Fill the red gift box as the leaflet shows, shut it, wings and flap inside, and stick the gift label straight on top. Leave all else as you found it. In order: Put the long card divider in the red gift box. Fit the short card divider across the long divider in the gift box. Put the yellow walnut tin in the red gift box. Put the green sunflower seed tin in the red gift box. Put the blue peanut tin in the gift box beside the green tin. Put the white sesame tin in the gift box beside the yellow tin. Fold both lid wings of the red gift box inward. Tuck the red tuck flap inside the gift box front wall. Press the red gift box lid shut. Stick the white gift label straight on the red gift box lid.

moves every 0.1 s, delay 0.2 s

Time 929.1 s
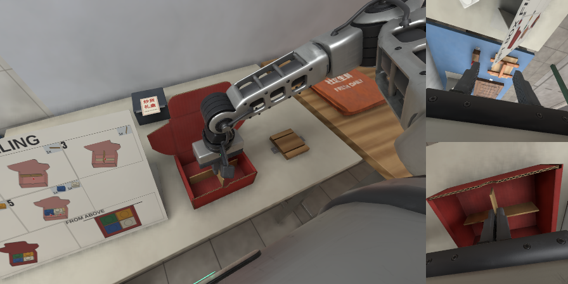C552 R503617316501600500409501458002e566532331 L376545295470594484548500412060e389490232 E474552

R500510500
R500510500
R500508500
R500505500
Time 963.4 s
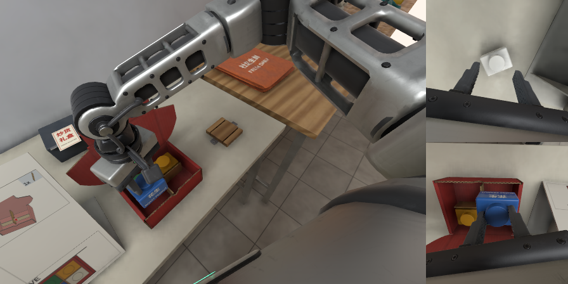C552 R461599298500600500454500411039e523522328 L334603265513598517578500438060e374528206 E474552

Le500489507
hold
Le501491505
Le501489507
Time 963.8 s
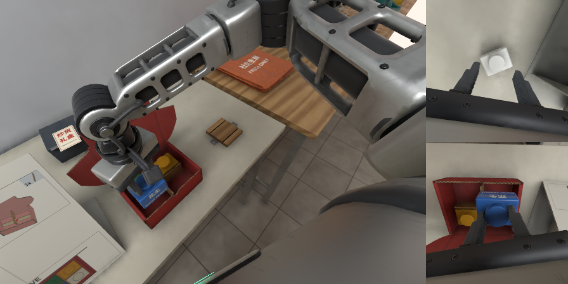C552 R461600298500600500454500411039e523523328 L334604265513598516578500438060e374524208 E474552

hold
hold
hold
hold
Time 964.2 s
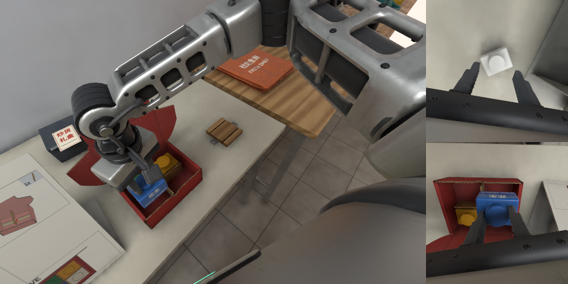C552 R461600298500600500454500411039e523522328 L334604265513598517578500438060e375521210 E474552

R500507500 L501507500
R500515500 L501515500500501500500e499511502
R500522500 L501522500e498516504
R500525499500499500500e498508501 L501527499e499519504
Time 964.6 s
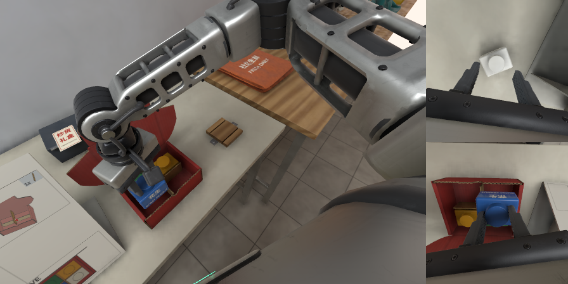C552 R461602298500600500454500411039e523523328 L334606265513598516578500438060e374521211 E474552

R501526499e497503500 L502526501e500518505
R500525500e496515498 L502523501e500516505
R500522500 L501516501e500512504
R500517500 L501511501e500508503
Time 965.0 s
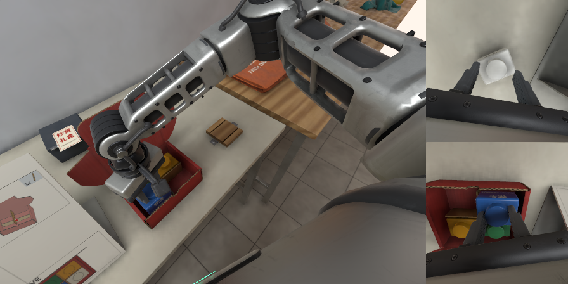C552 R461613298500600500454500411039e521527328 L335617266513598516578500437060e374529213 E474552

R499511500 Le500504501
R500507499 L500502500
R500503500
hold
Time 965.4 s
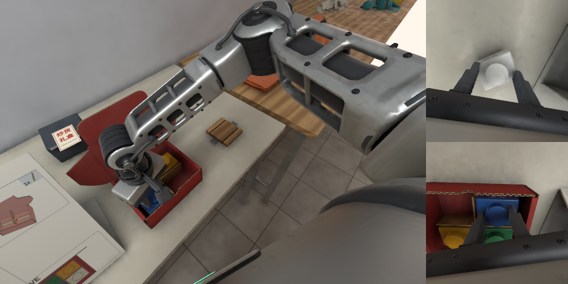C552 R461620298500600500454500411039e519533327 L335620266513598516578500437060e374532214 E474552

hold
L500500500499501500460
L500500500499501500460
L500500500500500500460
hold
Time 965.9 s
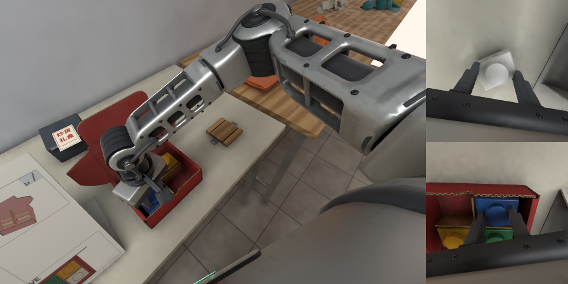C552 R461620298500600500454500411039e519534327 L335621266513598516578500437060e375532214 E474552

L500500500500500500460
L500500500500500500490
L500500500500500500490
L500500500500500500490
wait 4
R500500500500500500511
hold
